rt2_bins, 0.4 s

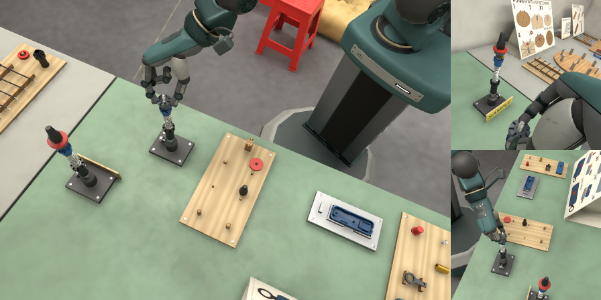R 643 -174 202, 31 28 -91, 66 -75 0, 11, tips 16 29 124, 15 65 125, 7 45 63. Camera 831 161 718, -35 -30 -89, -75 66 7

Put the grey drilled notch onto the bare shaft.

0 128 128 128 128 128 128 75 127 91 128 128 162 127 127 126 137
